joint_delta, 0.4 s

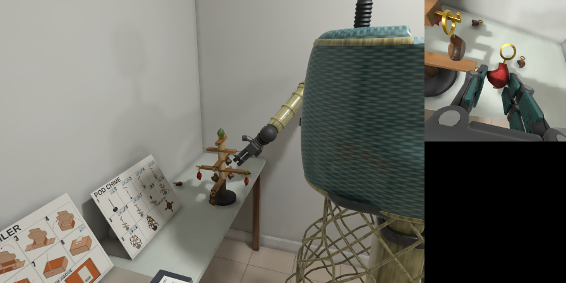R joints 95 78 38 127 1 46 97, 581 -431 158, 69 -3 -72, -2 -100 3, 38. Torso joints 813. Base. Camera 50 1016 803, 41 -85 -33, -91 -42 -4

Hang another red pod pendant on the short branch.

R367517521560078617757497 B500500500
